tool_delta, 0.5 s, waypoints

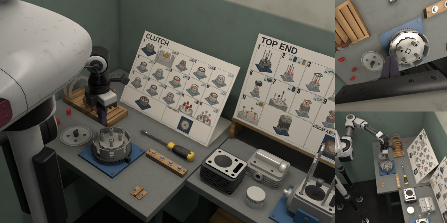R -169 729 926, 1 100 2, 68 0 -73, 0. Base. Camera 1643, 4 59 80, 100 -6 0

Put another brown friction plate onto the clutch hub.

R565378475502537484518 B500500500
